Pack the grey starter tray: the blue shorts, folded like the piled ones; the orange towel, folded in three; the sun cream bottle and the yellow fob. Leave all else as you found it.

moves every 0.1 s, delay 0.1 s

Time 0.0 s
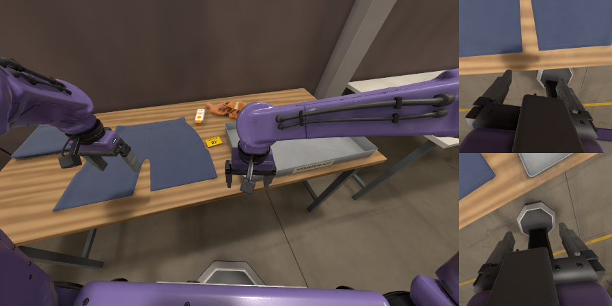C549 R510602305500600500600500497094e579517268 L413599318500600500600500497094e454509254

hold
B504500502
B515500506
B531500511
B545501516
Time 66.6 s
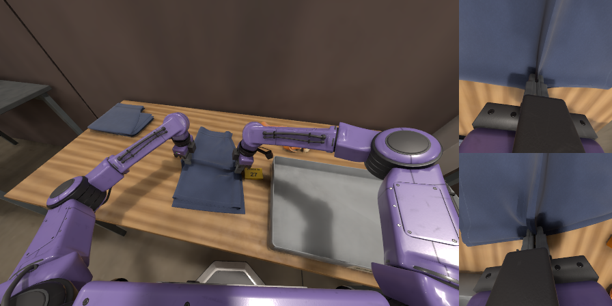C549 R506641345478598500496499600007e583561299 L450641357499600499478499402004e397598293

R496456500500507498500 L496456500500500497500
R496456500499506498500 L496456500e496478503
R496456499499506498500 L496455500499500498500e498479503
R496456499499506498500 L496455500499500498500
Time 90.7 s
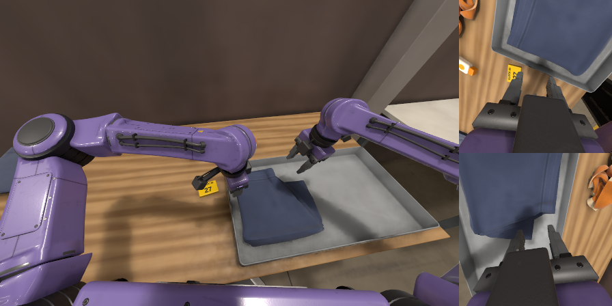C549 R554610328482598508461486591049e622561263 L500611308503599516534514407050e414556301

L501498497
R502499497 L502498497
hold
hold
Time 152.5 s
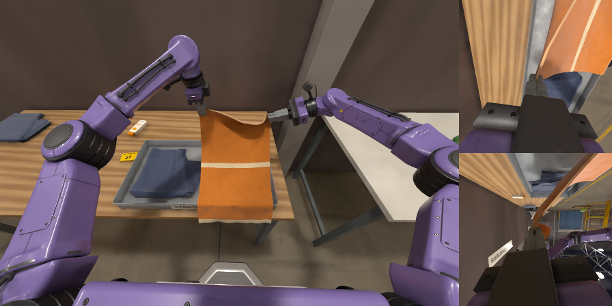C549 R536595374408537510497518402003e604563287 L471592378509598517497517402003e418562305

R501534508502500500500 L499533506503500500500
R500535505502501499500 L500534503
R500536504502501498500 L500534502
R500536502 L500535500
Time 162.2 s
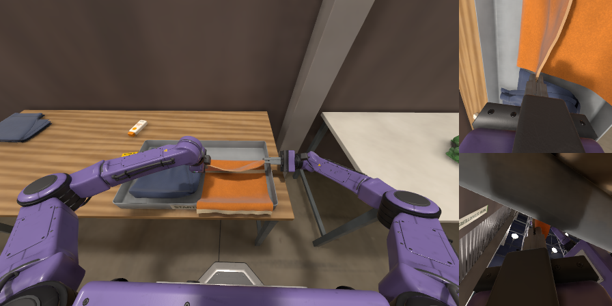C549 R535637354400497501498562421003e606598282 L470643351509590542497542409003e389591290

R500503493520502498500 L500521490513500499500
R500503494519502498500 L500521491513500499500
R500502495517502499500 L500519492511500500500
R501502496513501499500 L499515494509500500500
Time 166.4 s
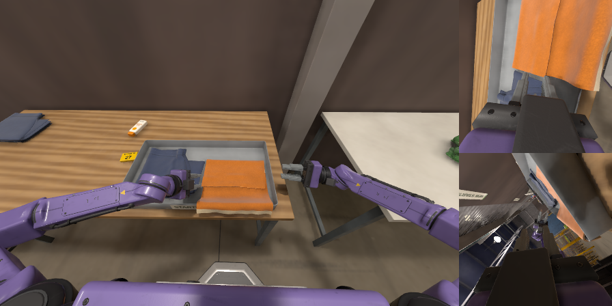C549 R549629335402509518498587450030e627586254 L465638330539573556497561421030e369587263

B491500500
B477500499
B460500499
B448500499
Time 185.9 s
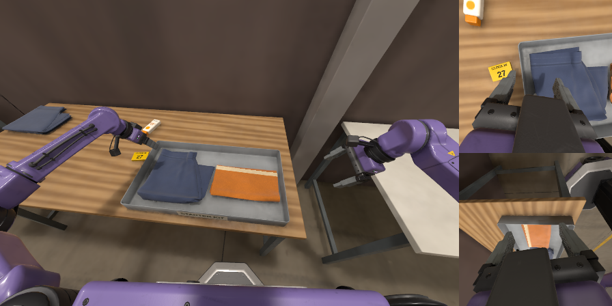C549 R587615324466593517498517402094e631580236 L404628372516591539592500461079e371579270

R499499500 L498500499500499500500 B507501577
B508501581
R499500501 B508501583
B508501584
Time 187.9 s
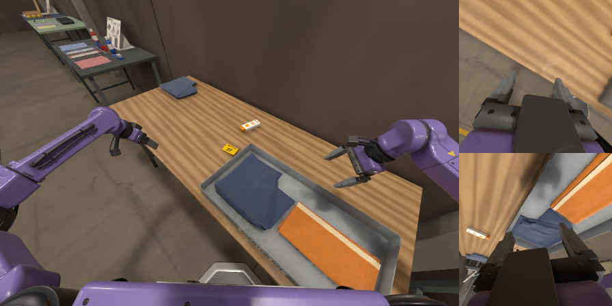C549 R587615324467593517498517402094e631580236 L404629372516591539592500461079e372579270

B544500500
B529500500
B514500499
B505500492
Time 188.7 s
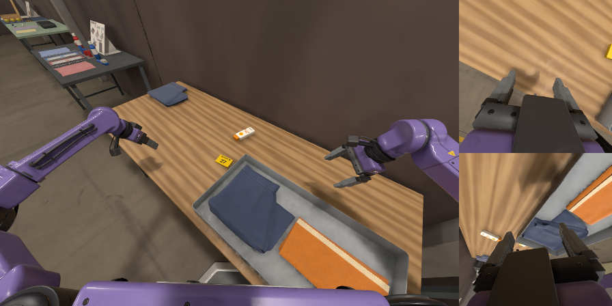C549 R587615324467593517498518402094e631580239 L405628373516591539592500461079e371579269

R502501500 B516499430
L502499500 B518499424
B518499421
R500500499500501500500 B519499419
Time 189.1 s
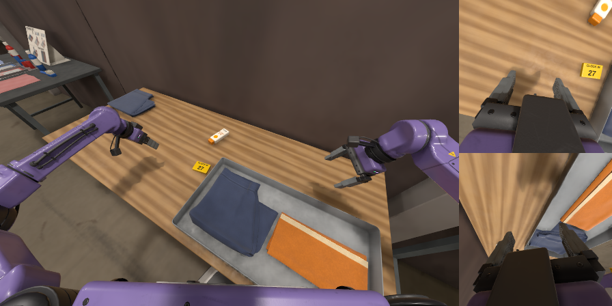C549 R587615324467593517498517402094e630581239 L405628373516591539592500461079e370579267

R500500500 B518499419
B517499424
B516499431
B514499441
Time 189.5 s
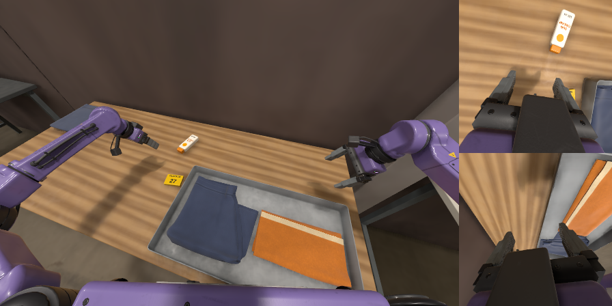C549 R587615324467593517497517402094e630582238 L405629373516591539592500461079e370579267

B511499453
L499500499 B507499467
R498499500 B504500483
L498499498
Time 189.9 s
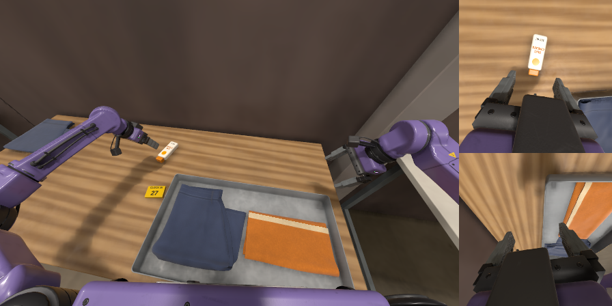C549 R587615324467593517497517402094e630582237 L405629373516591539592500461079e371579270

R498499500500499500500 L497499498
hold
hold
hold
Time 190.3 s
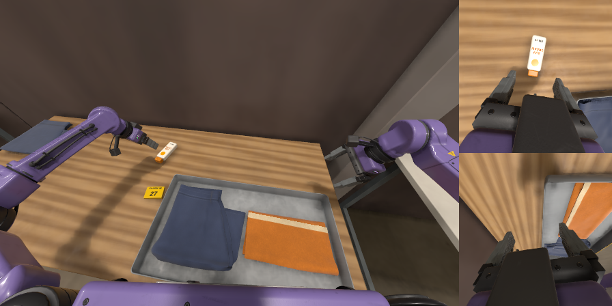C549 R587615324467593517498517402094e631580237 L404628373516591539592500461079e372579271

hold
hold
hold
L502507505
L504515511499500500497
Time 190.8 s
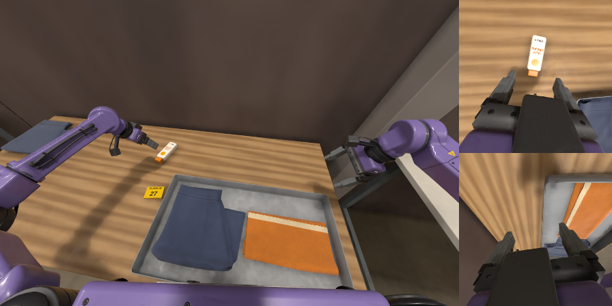C549 R587615324467593517498517402094e631580237 L404628373516591539592500461079e372579271

L508528518498500501500
L509538524497499501500
L510545526497499501500
L509548526497499501497
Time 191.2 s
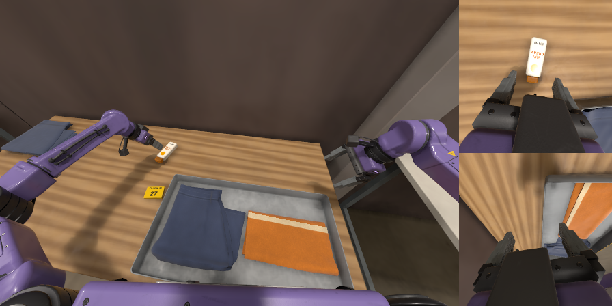C549 R587615324467593517498517402094e631580237 L406635377516592537592500461076e375581276

L509549524e525520526
L508549521e525523524
L507543517
L505534512501500501500
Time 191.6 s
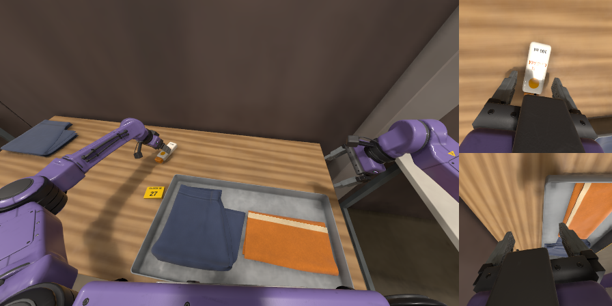C549 R587615324467593517498517402094e631580237 L410653386515593534592499462073e383586286

L503520508
L501510503
hold
L500500500500500500495
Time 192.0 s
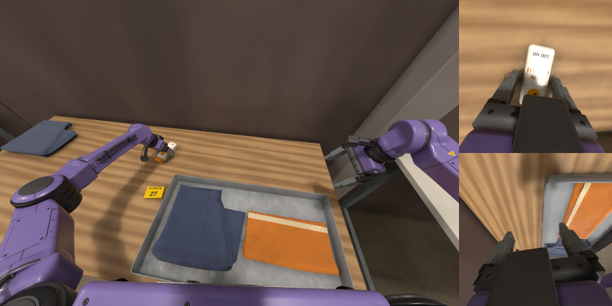C549 R587615324467593517498517402094e631580236 L411660389514593535592500462073e388590289

hold
L500500500500500500495
hold
L500500500500500500495
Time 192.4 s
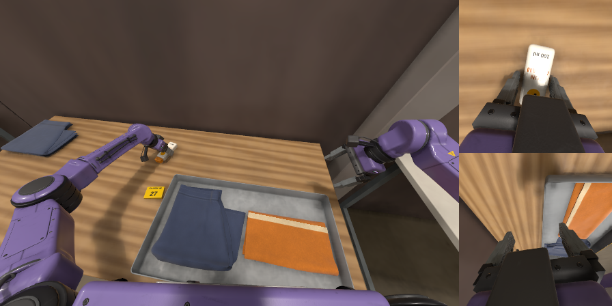C549 R587615324467593517498517402094e631580236 L411661389514593535592500462062e388590289

hold
L500500500500500500495
hold
L500500500500500500495
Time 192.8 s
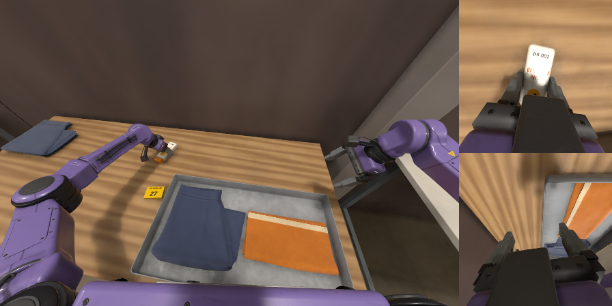C549 R587615324467593517498517402094e631580237 L411661389514593535592500462052e388590289

hold
L499500500500500500495
hold
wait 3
L500489499
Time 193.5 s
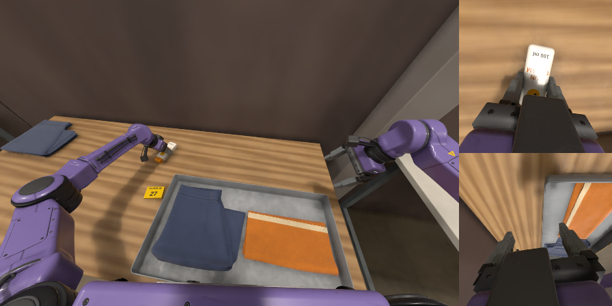C549 R587615324466593517498517402094e631580237 L411661389514593535592500462049e388590289

L501477497
L505460491500502500500
L510451482500505500500e481482485
L520451472500509500500e478483480
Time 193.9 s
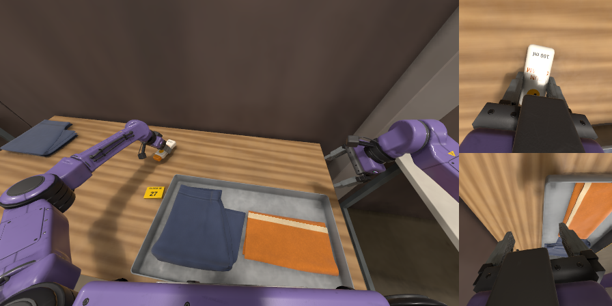C549 R587615324467593517498517402094e631580236 L412653387514593535592500461049e386588288

L529457464500512500500e478487477
L538468459499513500500
L544476458499514500500
L551484459499515499500
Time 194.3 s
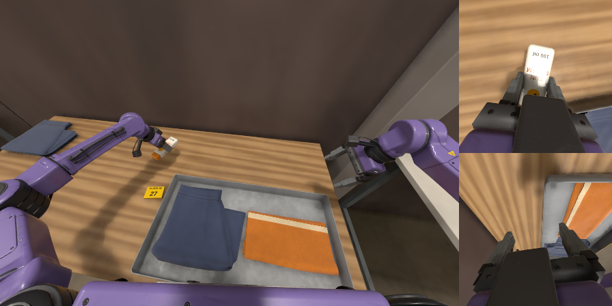C549 R587615324466593517498517402094e631580237 L419641378518593534587501451049e379583281

L555490462499517499500
L558494464499518499500e500500500
L560497465499519500500e504503505
L560498466500519500500
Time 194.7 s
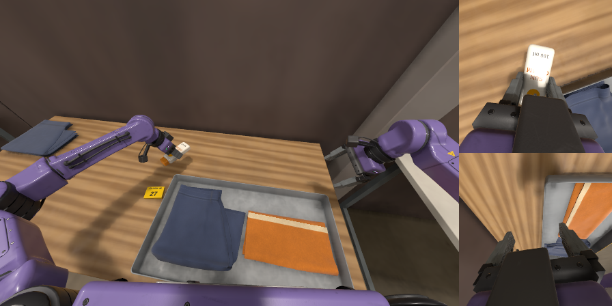C549 R587615324466593517498517402094e631580237 L438636364524593529576500435049e377581279

L561498467500519500500
L560498467500519500500
L560498467500519500500
L560499468500518500500e517502519
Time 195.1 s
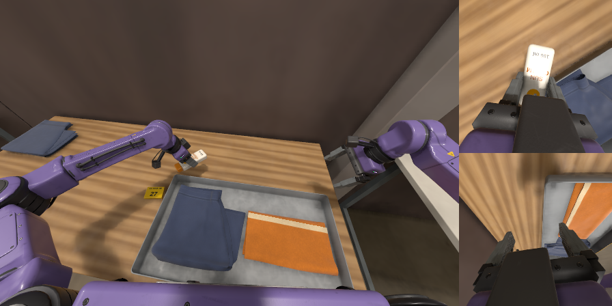C549 R587615324467593517498517402094e631580237 L458636353529593523560501420049e380581282

L559499468500518499500e521504521
L560499469499518499500e523505522
L560498469499518499500e528505524
L560499469500518500500
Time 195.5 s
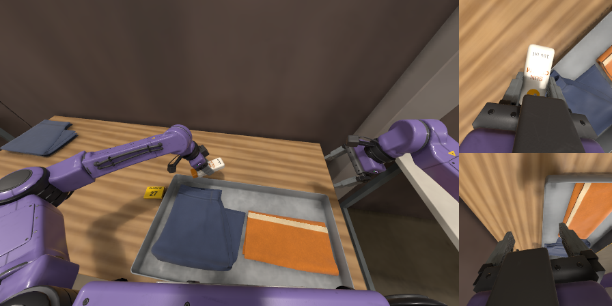C549 R587615324467593517498517402094e631580237 L478635342534593516542500409049e386582289

L560499469500518500500
L560500470500517500500e536502524
L560500471500517499500e540504523
L560502472500516499500e545507522
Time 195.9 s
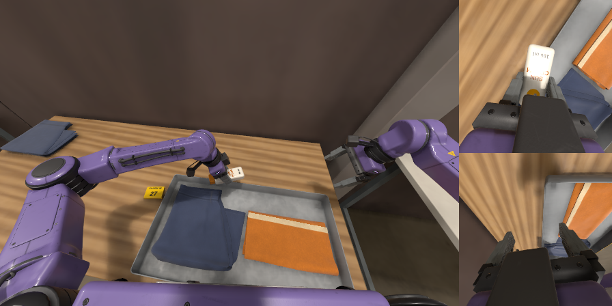C549 R587615324467593517498517402094e631580237 L497635332536593508523500403049e397582298

L560502473500516499500e547505520
L561504475500515500500e550505518
L561505475500515500500e553507515
L562507476501515500500
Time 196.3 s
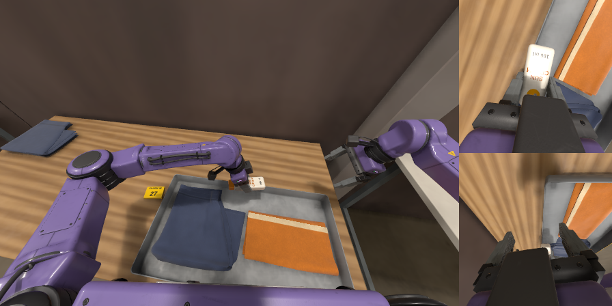C549 R587615324467593517498517402094e631580237 L517637323537593501505499400049e413584305

L561510477501516499500
L559516479500515499500e556513503
L553523482500512499500e552517499
L541528487500508499500e541519496
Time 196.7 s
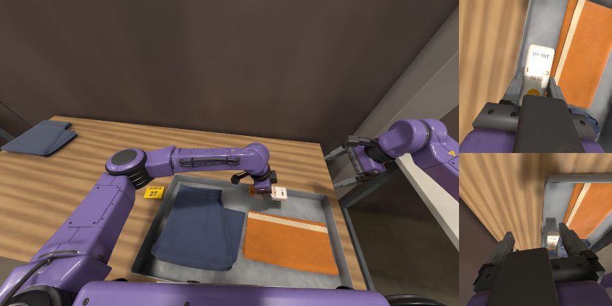C549 R587615324467593517498517402094e631580237 L535639317537593496489500401049e432586308

L528528493e528518495
L515519497
hold
hold
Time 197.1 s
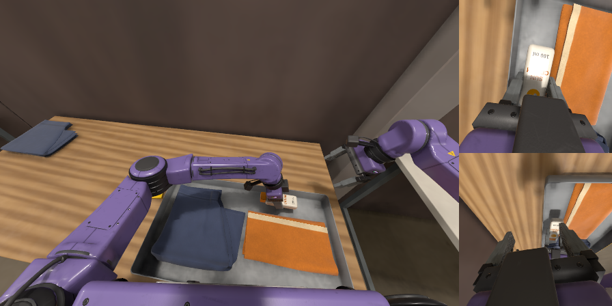C549 R587615324467593517498517402094e631580236 L547649313537593493482500402049e443592306

L499501501
hold
hold
L499503500
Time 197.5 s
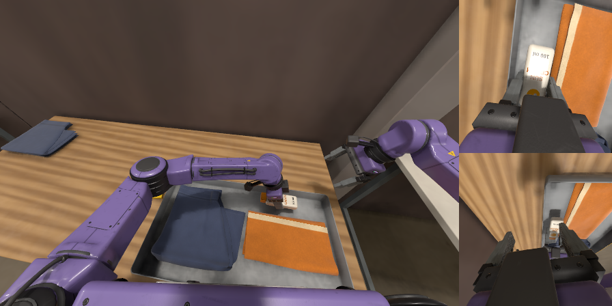C549 R587615324466593517498517402094e631580237 L547649313537593493482500402049e444593306

L499506500
L500512500
L500516501
L500519501
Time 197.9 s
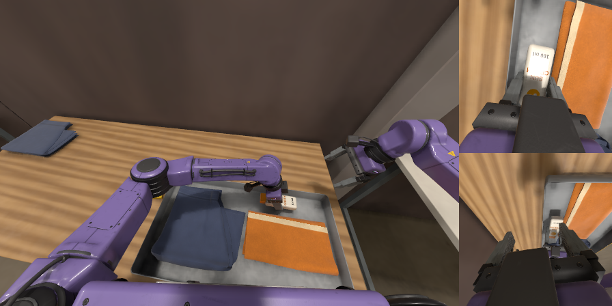C549 R587615324466593517498517402094e631580237 L547652313537593493482500402049e444594306

L500519501
L500517500e501510497
L499513500e501508498
L499508500e499507498
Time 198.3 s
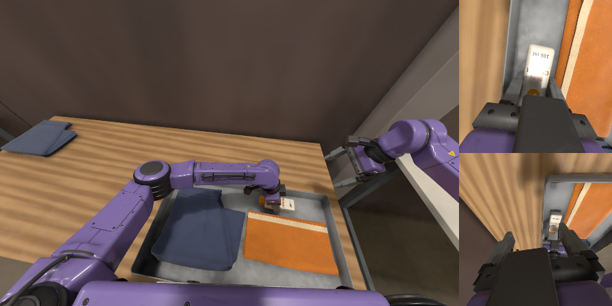C549 R587615324466593517498517402094e631580236 L547658314537593493482500402049e444596305

hold
hold
L500499500
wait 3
L500500500500500500510
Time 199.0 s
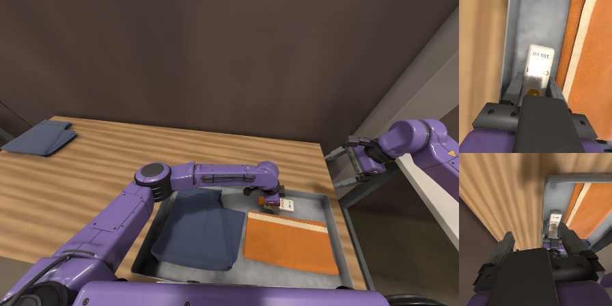C549 R587615324466593517498517402094e631580237 L547659314537593493482500402049e444598305

hold
hold
hold
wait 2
L498489500
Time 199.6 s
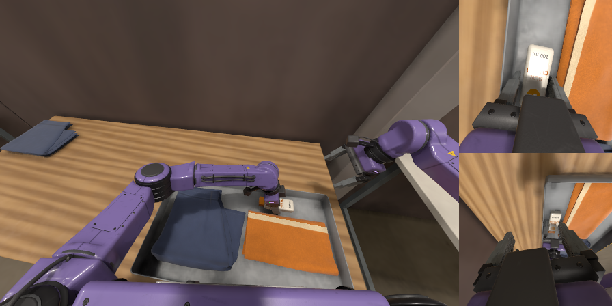C549 R587615324466593517498517402094e631580237 L547659314537593493482500402059e444598305

L495478500
L488461502501500501500e487479507
L478453502501499502500e480473508
L466452504500499503500e470472507
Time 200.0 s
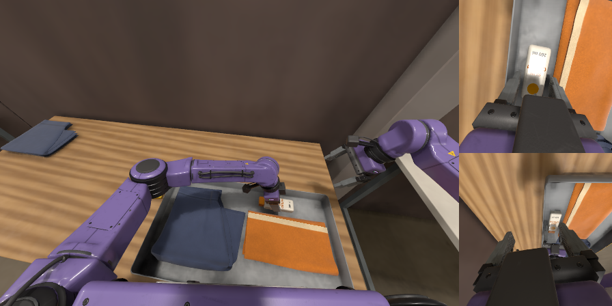C549 R587615324466593517498517402094e631580237 L546654314537593494482500402059e442595306

L454458505500499504503e462472505
L444470506500498505500e454479501
L438479507500498506500e452481498
L435487508500497507500e450484494
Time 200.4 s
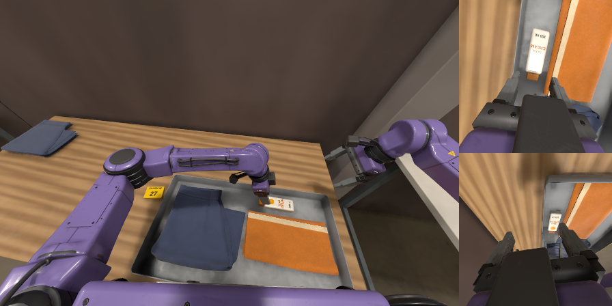C549 R587615324466593517498517402094e631580237 L530638316533594495484501401062e431586308

L434491508500497507505e449488490
L433493508500497506500e448488486
L433495508500498506500e449490483
L432496508500498506500e449492479
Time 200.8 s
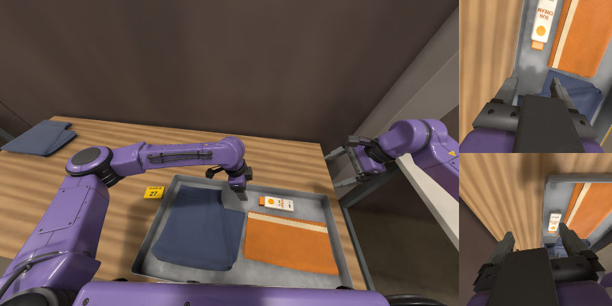C549 R587615324466593517498517402094e631580237 L512635318528596497488500401067e414581305

L432497508500498506504e451493476
L432498508500497506500e453495473
L432499508500497506500e456495471
L432500508500497507500e458495469
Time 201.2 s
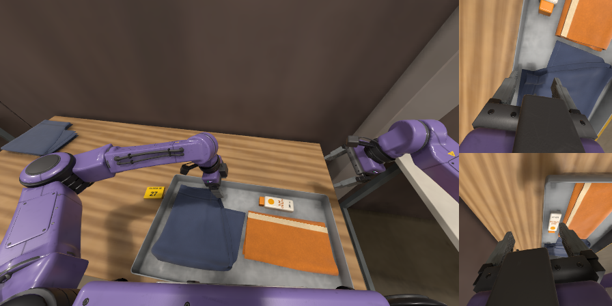C549 R587615324466593517498517402094e631580237 L487634321521598498491500400071e397579298

L432500508500497507500e462495468
L432501508500497507500e464497466
L432502507500497506503e466497464
L432503507500497506500e469498463
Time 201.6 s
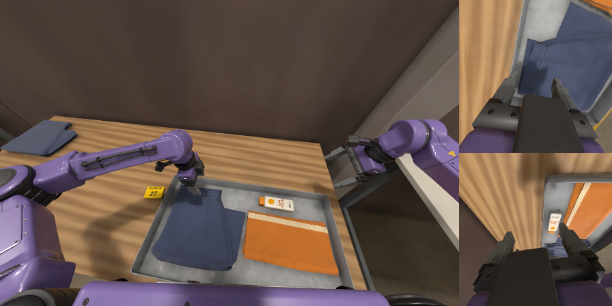C549 R587615324466593517498517402094e631580237 L468634323516599499494500400071e384578287

L432503507500496506500e474500464
L432504507499496507500
L432505507499496507503
L432507507500496507500
